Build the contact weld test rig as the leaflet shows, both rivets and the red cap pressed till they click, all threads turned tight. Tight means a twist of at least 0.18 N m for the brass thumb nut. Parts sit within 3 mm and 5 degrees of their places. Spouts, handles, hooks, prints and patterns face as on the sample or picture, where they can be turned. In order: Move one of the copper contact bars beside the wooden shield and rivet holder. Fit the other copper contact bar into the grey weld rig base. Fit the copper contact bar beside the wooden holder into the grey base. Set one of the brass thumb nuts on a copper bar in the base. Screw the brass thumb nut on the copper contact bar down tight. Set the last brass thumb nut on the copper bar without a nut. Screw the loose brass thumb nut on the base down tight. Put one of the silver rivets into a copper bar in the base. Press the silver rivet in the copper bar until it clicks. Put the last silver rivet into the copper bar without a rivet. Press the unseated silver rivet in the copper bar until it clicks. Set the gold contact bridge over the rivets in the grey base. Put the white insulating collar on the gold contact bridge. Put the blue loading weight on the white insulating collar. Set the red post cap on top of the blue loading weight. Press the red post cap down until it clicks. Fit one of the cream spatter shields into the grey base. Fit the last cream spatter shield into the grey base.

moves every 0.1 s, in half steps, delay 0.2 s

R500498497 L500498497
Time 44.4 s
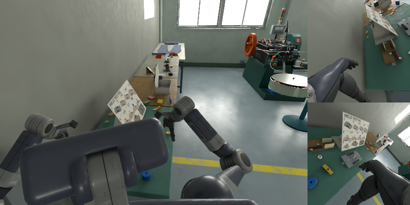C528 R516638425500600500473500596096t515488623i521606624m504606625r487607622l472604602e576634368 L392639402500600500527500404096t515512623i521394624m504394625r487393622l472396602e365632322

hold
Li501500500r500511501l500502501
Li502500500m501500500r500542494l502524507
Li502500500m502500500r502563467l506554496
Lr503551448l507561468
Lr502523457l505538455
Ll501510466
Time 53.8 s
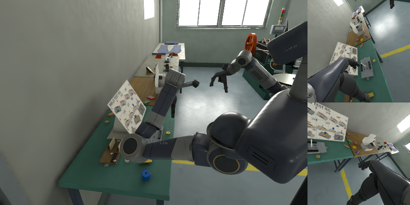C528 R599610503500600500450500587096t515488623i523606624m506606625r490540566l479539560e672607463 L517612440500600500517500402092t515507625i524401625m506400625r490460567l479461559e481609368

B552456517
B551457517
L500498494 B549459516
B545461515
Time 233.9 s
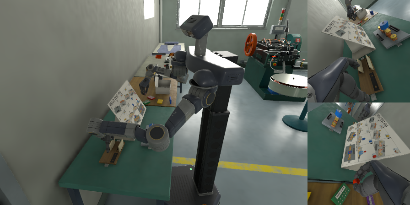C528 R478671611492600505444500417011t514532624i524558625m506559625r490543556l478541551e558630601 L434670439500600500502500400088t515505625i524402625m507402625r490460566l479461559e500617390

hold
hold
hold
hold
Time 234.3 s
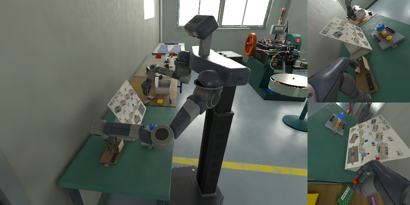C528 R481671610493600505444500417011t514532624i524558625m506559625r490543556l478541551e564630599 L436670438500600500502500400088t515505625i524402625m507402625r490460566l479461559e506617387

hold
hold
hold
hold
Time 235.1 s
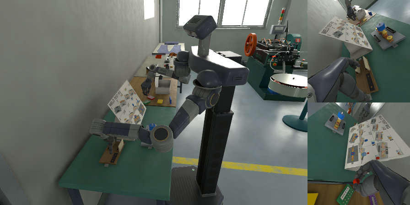C528 R481671610493600505444500417011t514532624i524558625m506559625r490543556l478541551e564630599 L436670438500600500502500400088t515505625i524402625m507402625r490460566l479461559e506617387

R485490466500488500500 L484502568500512517500
R481492454500484500500 L477508584502516521500e475504537
R479496441500482500500 L476514588502518524500e474506544
R481496425500480500500 L481524574502514521500e479512541
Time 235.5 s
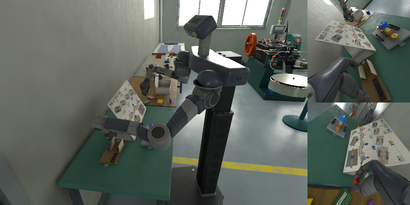C528 R478669604493600505450500413011t514532624i524558625m506559625r490543556l478541551e562630600 L433670451490599501494500400090t515506625i524401625m507400625r490460566l479461559e503618392

R483496414499478501500t502511497 L488530555503510514500
R486498403499478501500e477510497 L495532531503506508500
R489500394500478500500e475510497 L499528510
R497502391500478500500e476514493 L501518499
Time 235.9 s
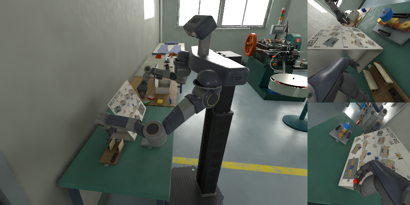C528 R473669587492600503465500406011t515532624i524558625m506559625r490543556l478541551e558631600 L428676466477597504484500401090t515506625i524401625m507400625r490460566l479461559e498621400

R503500388499480501500e476516490 L503508500
R510500390499482501500e477516489 L503502500
R514500391500484500500e476516490
R520498391500486500500i498493497e474516489
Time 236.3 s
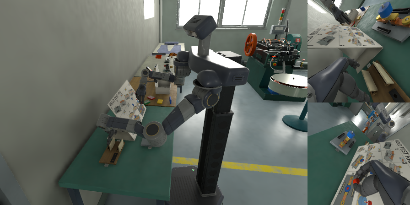C528 R472669563491600502480500402011t515532624i524558626m506559625r490543556l478541551e553634598 L428680467476597504483500401090t515506625i524401625m507400625r490460566l479461559e499623402

R525496391500486500500e473516488
R530494392499488501500e472516486
R533494395497488500500
R535492395499488499500
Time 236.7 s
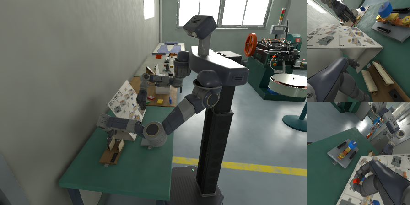C528 R477669539491600502491501400011t515532624i524558625m506559625r490543556l478541551e548637596 L427680467476597504483500401090t515506625i524401625m507400625r490460566l479461559e499623402

R538490395500490500500
R541486398499490501500
R543484402499490501500
R540484413500490500500
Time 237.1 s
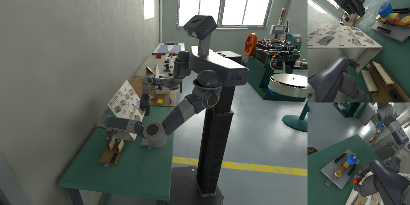C528 R484667516492600500499500400011t515532624i524558625m506559625r490543556l478541551e540641592 L427680466476597504483500401090t515506625i524401625m507400625r490460566l479461559e499623402

R533486426500490500500
R526492439499490499500
R521500453497492500500e463500481
R512508476499494501500e486500492
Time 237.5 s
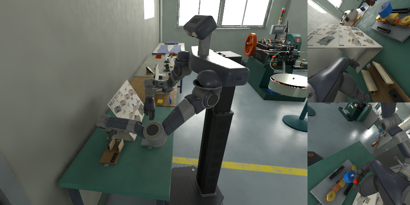C528 R492664498492600500507501400011t515532624i524558625m506559625r490543556l478541551e527644586 L428680466476597504483500401090t515506625i524401625m507400625r490460566l479461559e499623402

R507514493
R503512500
R500508500
R500504500
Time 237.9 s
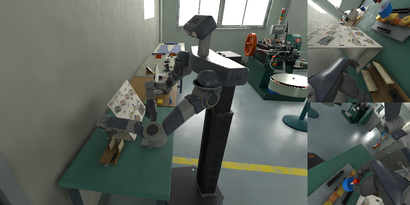C528 R494666494492600499511500401011t515532624i524558625m506559625r490543556l478541551e523644584 L428680466476597504483500401090t515506625i524401625m507400625r490460566l479461559e499623402

hold
hold
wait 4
R503500500 L503498500
hold
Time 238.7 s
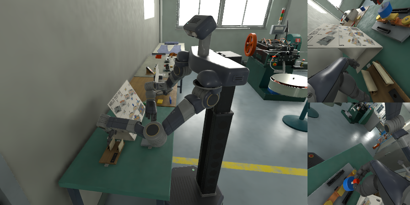C528 R494667494492600499511500401011t515532624i524558625m506559625r490543556l478541551e524645584 L428680466476597504483500401090t515506625i524401625m507400625r490460566l479461559e499623402

L503498500
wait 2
R501502501
R500504500503500500500
R501506499
R501506499
R503504500
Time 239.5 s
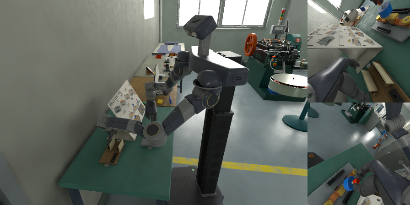C528 R494668494492600500511500401011t515532624i524558625m506559625r490543556l478541551e524645584 L428679467476597504483500401090t515506625i524401625m507400625r490460566l479461559e499623402

R503504500
R503506500
R501506501
R501506501
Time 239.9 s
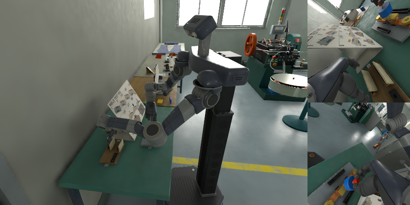C528 R494669494492600500511501401011t515532624i524558625m506559625r490543556l478541551e524645584 L428679466476597504483500401090t515506625i524401625m507400625r490460566l479461559e499623402

R501506499
R503504500
hold
hold
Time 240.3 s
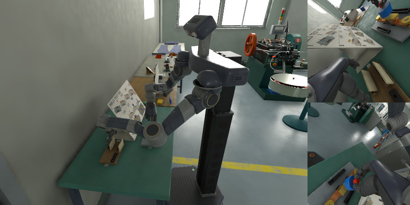C528 R494671494492600500511501401011t515532624i524558625m506559625r490543556l478541551e525645584 L428679466476597504483500401090t515506625i524401625m507400625r490460566l479461559e499623402

Rt500508498i499495499m500497499
Rt500503499i500498499m500499499
Rt500499500i500501500m500501500
Rt501498500i500502500m500502500
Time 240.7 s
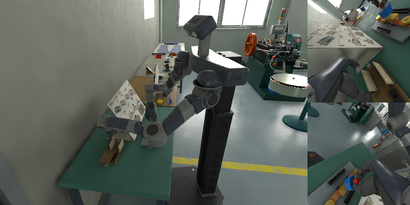C528 R494671494492600500511501401012t515532624i524558625m506559625r490543556l478541551e525645584 L428679466476597504483500401090t515506625i524401625m507400625r490460566l479461559e499623402

Rt501497500i500503500m500503500
Rt500496500i500504500m500504500
Rt500494500i500509500m500508500r500498503l500499501
Rt500496500r500498506l501498505
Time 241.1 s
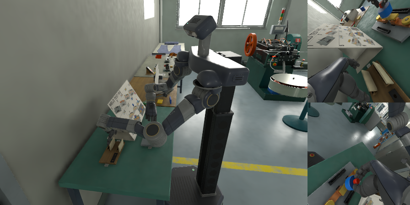C528 R494671494492600500511501401016t515529624i524560625m506561625r490543556l478541551e525645584 L428679466476597504483500401090t515506625i524401625m507400625r490460566l479461559e499623402

Rr500499504l500499504
Rr500500502l500499503
Rr500500502l500500502
hold
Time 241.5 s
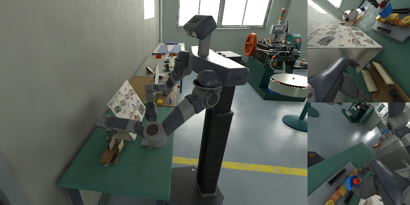C528 R494671494492600500511501401029t515524624i524569625m506569625r490541561l478540555e525645584 L428679467476597504483500401090t515506625i524401625m507400625r490460566l479461559e499623402

R501498499r500500502l501500502
Rr500500502
Rr500500502l500500502
R503492500r500500502l500500502
R503484500
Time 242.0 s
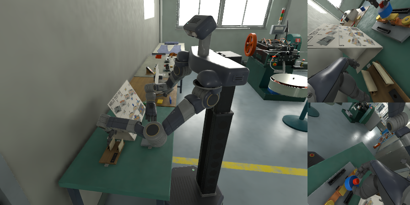C528 R494671494492600500511501401030t515524624i524569625m506569625r490541563l479539558e525645584 L428679466476597504483500401090t515506625i524401625m507400625r490460566l479461559e499623402

R503480500r500499501
R501480496r500499501
R500488477501500490500
R499496460501500482500
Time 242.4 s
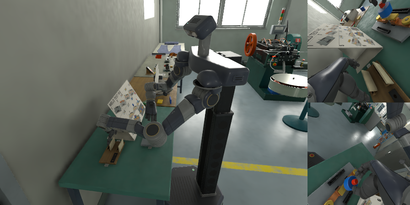C528 R494668494492600500511501401030t515524624i524569625m506569625r490541565l478539559e523645583 L428679466476597504483500401090t515506625i524401625m507400625r490460566l479461559e499623402

R502502469500500486500
R503504489
R503504500
R503506500
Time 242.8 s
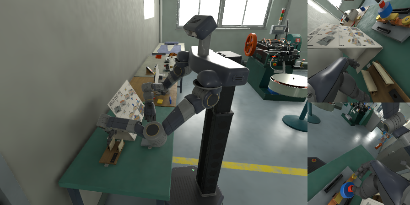C528 R494667488501600501511500401030t515524624i524569625m506569625r490540566l478539560e516644579 L427680466476597504483500401090t515506625i524401625m507400625r490460566l479461559e499623402

R503510500
R500514500
R501520499
R501526499
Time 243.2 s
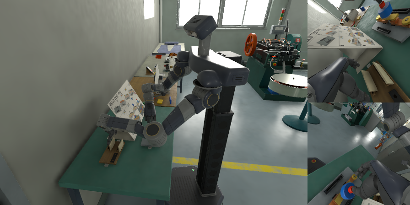C528 R494668488501600500511500401030t515524624i524569625m506569625r490540566l478539560e516645578 L428679467476597504483500401090t515506625i524401625m507400625r490460566l479461559e499623402

R501530499
R500538497t501502500
R499542499499500499500t501503501
R499544499
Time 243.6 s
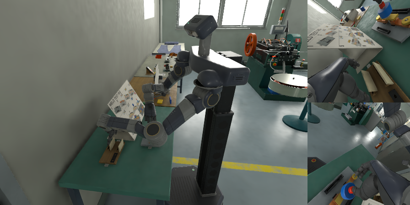C528 R494668488500600501511501401032t514522624i524569625m506569625r490540566l478539560e516645578 L428679467476597504483500401090t515506625i524401625m507400625r490460566l479461559e499623402

R499500499500500500500t502502502i500503500m501503500 L499502499
hold
Rt501500500
Rt499499500
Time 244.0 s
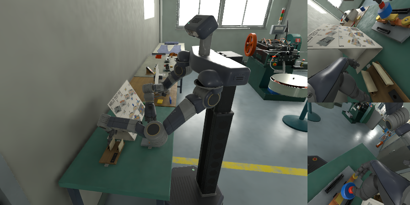C528 R494668487499600505511505401032t514523624i524570625m506570625r490540566l478539560e513644577 L428680467476597504483500401090t515506625i524401625m507400625r490460566l479461559e498623402

hold
hold
R500502500t501498500
R500500500
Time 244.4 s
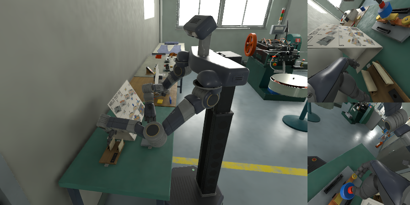C528 R494668487500600503510503401034t514523625i524572625m507572625r490540566l478539560e515645577 L428679466476597504483500401090t515506625i524401625m507400625r490460566l479461559e499623402

R501498501
Lt500501500i499499500m499505500
Lt500503500i496497500m498524494
Lt500505499i493495499m498547475
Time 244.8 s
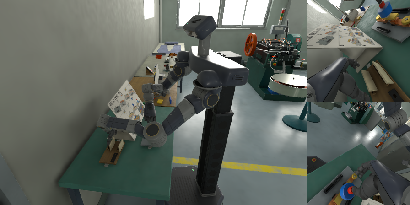C528 R494668487500600502510502401035t515522624i524572625m507572625r490540566l478539560e515645577 L428680466476597504483500401090t515506625i524401625m507400625r490460566l479461559e499623402

Lt500505499i493495499m500547460
R501500499 Lm502528458
Lm502510473
hold
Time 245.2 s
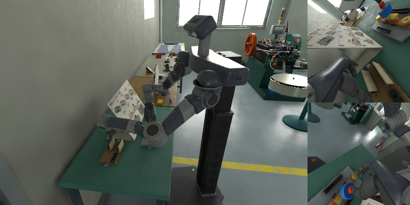C528 R494668487500600502510502401036t515521625i524572625m507572625r490540566l478539560e515645578 L428680466476597504483500401074t515510624i517395624m505447601r490460566l479461559e499623402

hold
Lm500500499
hold
hold
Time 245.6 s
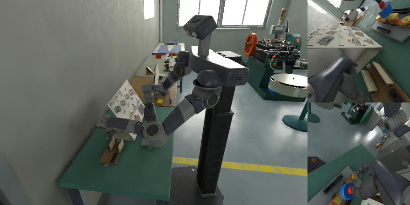C528 R494668487500600502510502401036t515521625i524572625m507572625r490540566l478539560e515645577 L428680466476597504483500401071t515512623i516396624m506456574r490460566l479461559e499623402

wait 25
R503496500t500502500i500499500 L503504500t500494501i499505501
R503490500t500506499i499497500m499498500r500500499l500500499 L503510500t501491502i500505501m500500499
R503486500t500503500i500497500m500497500r500501500l501500500 L500526500t501495501i500502500m499500500
R503484500t500504500m500498500r500500499 L500538500t500495501i500499500m500500499
R500488500t500499500m500499500r500500501 L503530500t500492501i500502500m500500497r500500498l500499498
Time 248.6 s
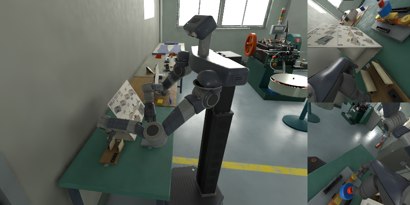C528 R494666487500600502510502401031t515525624i523570625m506571625r490540566l478539559e515645577 L428681466476597504483500401060t515505624i515404627m506456574r490460566l479461559e499623402

R501492499 L503514500t500496500i500499499m500500501r500500501l500499500
R503496500 L503504500t500497500r500500501l500500501
Lt500499499i500500499m500500502r500500501
Lt500497499i500503499
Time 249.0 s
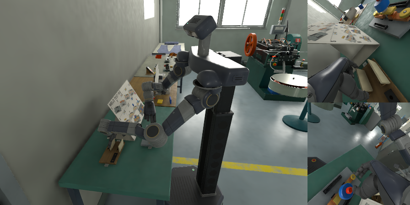C528 R494664487500600502510502401030t515525624i524569625m506570625r490540566l479539560e513644577 L428687467476597504483500401054t515499625i515405626m506456573r490460566l479461559e499626404

Lt500497500i500504500
Lt500495500i500504500
Lt500494500i500506500
Lt500497500i500503500
Lt500493501i500507501m500500497r500499498l500499498
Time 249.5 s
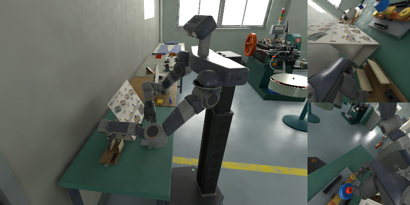C528 R494664487500600502510502401030t515524624i524569625m506570625r490540566l479539560e513644577 L428687466476597504483500401050t515497624i515407625m506456574r490460566l479461560e499626404

Lt500491500i500509501r500500497l501500497
Lt500490500i500510501m500500497r500500497l501499497
R500498500t500495500i500505500m500504500 Lm500500497r500500497l501499497
R492498506500504500500t500487500i500513500m500513500 L503494500m500500497r500500497
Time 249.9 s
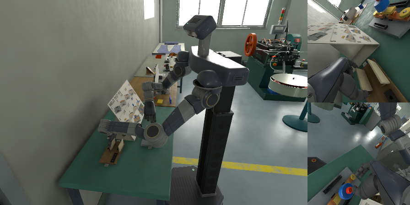C528 R494664487500600502510502401030t515524624i524569625m506570625r490540566l479539560e513644577 L428687466476597504483500401048t515496625i515408626m506456572r490460564l479461558e499626404

R480498512500508500500t500479500i500521500m500520500 L503488500m500500497r500500497l500500498
R461500520500516500500t500475500i500525500m500525500 L503484500m500500497r500500497l500500498
R444504529499522501500t500476499i500524499m500524500 L503484500
R430512535497526500500t500484498m500516500 L501480499500502500500m500500497r500499497l500499498
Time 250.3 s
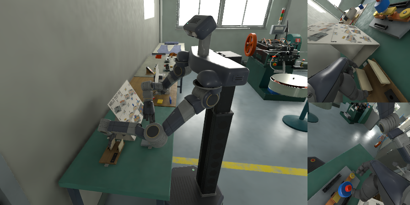C528 R491664488500600502507502400054t515513624i524582626m506582625r490540566l479539560e514644578 L428686466476597504483500401048t515495624i515408626m506456569r490460561l479460555e499626404

R424522538497528500500e516498513 L503472497
R434526533499526501500 L504468493m500500497l500499498
R451524528500520500500 L507466484m500499498r499499499
R468520516500514500500 L514464477500504500500e508484474
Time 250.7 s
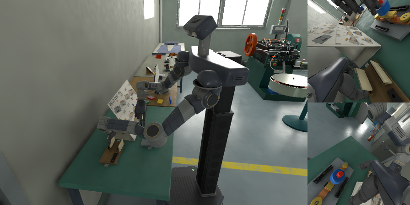C528 R477667495500600500488500401096t515489623i524605624m506606626r490540566l479539560e517644580 L428682466476597505483500402048t515495624i515408626m506456565r490459558l479459552e499624403

R479514510500508503500 L521464473500506500500e510484470
R489508506500504503500 L529464473500506500500r500499499e515488467
R496504504 L538464475500508500500
R500502500500502500500 L548462480500510500500
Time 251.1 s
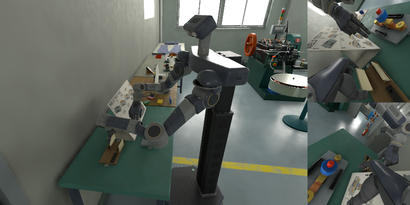C528 R468672500500600500477500403096t515488623i524606624m506606626r490540566l479539560e519645581 L430674462476597505480500402048t515495624i515408626m506455563r490458557l478458551e501621397

L556464485500512500500
R503498500 L562466494500512500500
L569468501499512499500e524496470
L575470509500514497500e524498473
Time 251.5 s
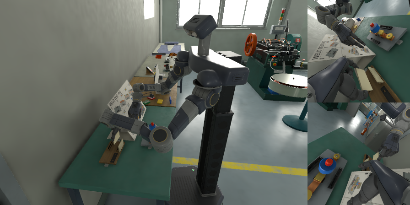C528 R467672500500600500476500403096t515488623i524606624m506606626r490540566l479539560e520645581 L440666457476597507473500404048t515495624i515408626m506455563r490458556l478458551e506621389

L579472516501514499500e524500476
L584478523500512500500e522502480
L588480530500510500500e521506484
L591484538501510499500e518510490
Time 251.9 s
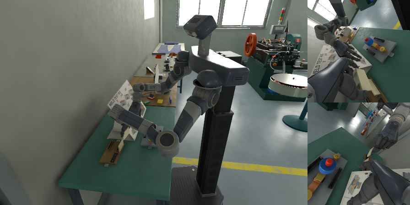C528 R467672500500600500476500403096t515488623i524606624m506606626r490540566l479539560e520645581 L456660459477597509464500407048t515495624i515408626m506455563r490458556l478458551e512621383

L592488543501508499500e515508493
L594494550
L595502554
L593510560500498500500
